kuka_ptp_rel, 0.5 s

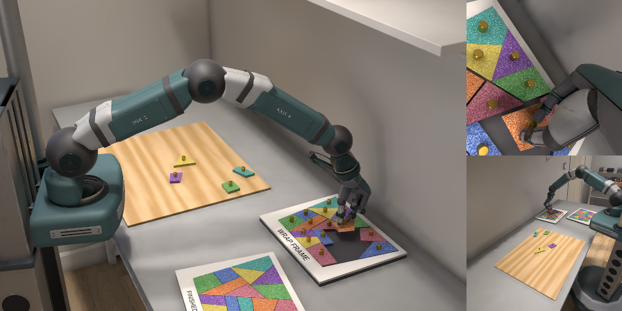R joints -2 59 67 34 -26, 721 20 57, -23 -27 -93, 86 38 -33, 6, tips 20 20 125, 19 42 117, 5 40 64. Torso joints 628. Base. Camera 302 -1335 985, 8 88 -46, 99 -11 -4

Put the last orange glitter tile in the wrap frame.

PTP_REL {A1 0.40, A2 0.81, A3 -0.65, A4 -0.38, A5 -0.22}
GRIP(0.0)
